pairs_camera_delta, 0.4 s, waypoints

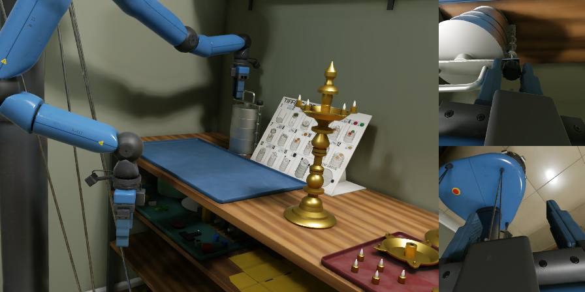R -240 219 1095, -9 97 23, 11 24 -96, 94. L 78 -224 1883, -8 97 24, -38 -25 89, 29. Base. Camera 1308, 8 -97 -24

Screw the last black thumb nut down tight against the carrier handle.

R: position x=+0 y=+0 z=+0 | L: position x=+0 y=+0 z=+0 rotation rx=+0.8 ry=-9.9 rz=-2.4 grip=-5 | base forward=+0 left=+0 turn_left=+0.0
